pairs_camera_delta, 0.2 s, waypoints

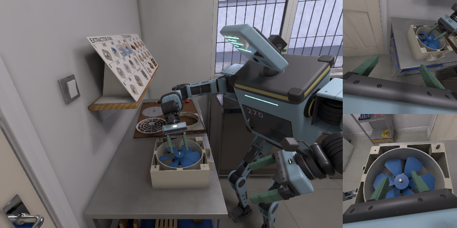R 36 164 800, 21 93 -30, -97 16 -18, 60. L 230 186 480, -68 49 55, 36 -43 83, 110. Base. Camera 606, -6 -90 -43

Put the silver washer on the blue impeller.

R: position x=-8 y=-35 z=+2 rotation rx=+0.5 ry=+3.7 rz=+1.8 | L: position x=+0 y=+0 z=+0 rotation rx=+0.1 ry=+0.0 rz=+0.1 | base forward=+0 left=+0 turn_left=+0.0
